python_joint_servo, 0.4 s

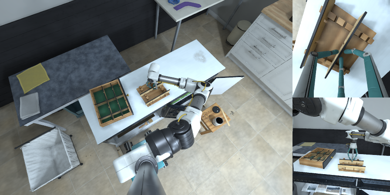R joints 46 60 -64 109 65 -84 41, 504 -339 57, 0 0 -100, 100 8 0, 21, tips 0 -17 200, 15 9 199, -15 9 199. Torso joints 457. Camera 30 -36 1158, 34 -17 -92, -45 -89 0
arm.servo_j([0.795, 1.042, -1.121, 1.904, 1.137, -1.462, 0.720])
arm.gripper.move(0.021)
arm.move_thumb(0.000, -0.017, 0.200)
arm.move_index(0.015, 0.009, 0.199)
arm.move_middle(-0.015, 0.009, 0.199)
torso.move(0.457)

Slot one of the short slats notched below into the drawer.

arm.servo_j([0.793, 1.043, -1.130, 1.902, 1.133, -1.451, 0.721])
arm.gripper.move(0.022)
arm.move_thumb(0.000, -0.018, 0.199)
arm.move_index(0.016, 0.009, 0.200)
